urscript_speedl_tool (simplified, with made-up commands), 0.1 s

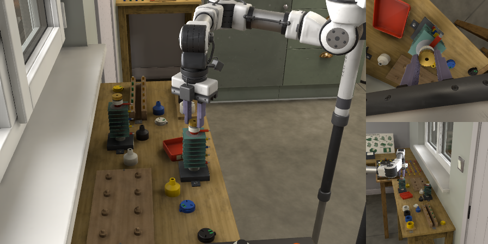R 29 567 1047, 1 100 1, 83 0 -55, 27. Base. Camera 737, 0 48 88, 100 0 0

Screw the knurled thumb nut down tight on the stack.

speedl(in_tool([0.000, 0.000, 0.000, -0.01, 0.01, 0.63]), a=5)
rq_move(208)
set_base([0.000, 0.000, 0.00])
